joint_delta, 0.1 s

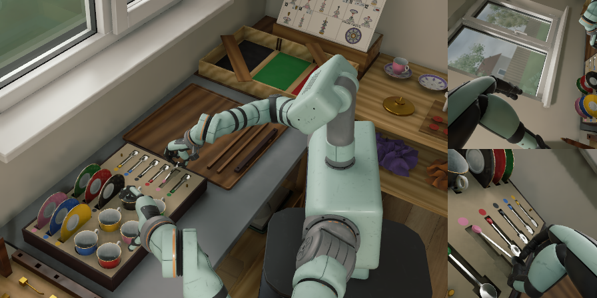R joints 36 59 -30 121 65 -109 104, 500 -278 77, 0 0 -100, 95 -33 0, 4, tips 15 26 91, 15 49 92, 5 38 53. L joints 33 85 22 109 137 -72 -16, 471 310 451, 59 -26 -77, -30 81 -50, 81, tips 13 10 103, 18 -89 104, 3 -90 105. Torso joints 196. Camera 241 1026 1259, 7 -77 -64, -99 -15 7

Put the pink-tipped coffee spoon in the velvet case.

R499497497500494497507496t501507497i501494497 Lt500500500i500500500m500500500
